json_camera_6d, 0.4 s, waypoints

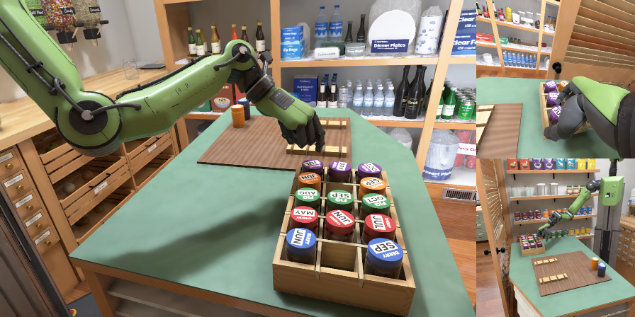R 142 -33 634, 34 71 62, 69 26 -67, 35, tips 15 12 124, 15 81 125, 7 43 73, -10 40 65. Base. Camera 1293, -8 -88 -46
{"arm": {"position": [0.142, -0.033, 0.634], "rotation": [0.641, -0.654, 0.401, 0.690, 0.262, -0.675], "gripper": 0.035, "thumb": [0.015, 0.012, 0.124], "index": [0.015, 0.081, 0.125], "middle": [0.007, 0.043, 0.073], "ring": [-0.010, 0.040, 0.065]}, "base": [0.000, 0.000, 0.000]}

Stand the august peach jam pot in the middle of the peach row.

{"arm": {"position": [0.097, -0.086, 0.750], "rotation": [0.296, -0.702, 0.648, 0.935, 0.075, -0.346], "gripper": 0.035, "thumb": [0.015, 0.012, 0.124], "index": [0.015, 0.082, 0.125], "middle": [0.007, 0.043, 0.074], "ring": [-0.010, 0.040, 0.066]}, "base": [0.000, 0.000, 0.000]}
